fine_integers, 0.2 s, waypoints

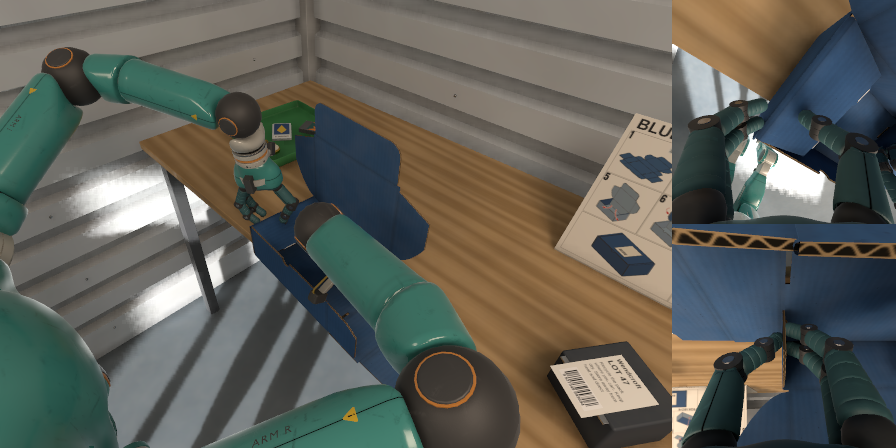R 581 -117 844, 46 0 -89, 0 100 -1, 0, tips 0 -7 145, 12 7 146, -12 6 146. L 548 119 889, 16 0 -99, 51 -86 8, 35, tips 0 25 143, 12 -26 144, -12 -30 145. Base. Camera 198 -435 1424, 52 55 -65, 73 -69 0
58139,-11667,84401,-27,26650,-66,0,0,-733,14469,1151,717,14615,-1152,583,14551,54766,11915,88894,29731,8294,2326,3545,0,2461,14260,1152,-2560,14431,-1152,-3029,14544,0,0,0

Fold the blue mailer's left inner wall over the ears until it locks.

58027,-11770,83389,-58,26800,-127,0,0,1430,13232,1151,-1004,13736,-1152,-1031,13751,55454,11970,88401,29778,6112,3020,440,0,840,13861,1151,-1238,14236,-1152,-1230,14193,-2,-2,0
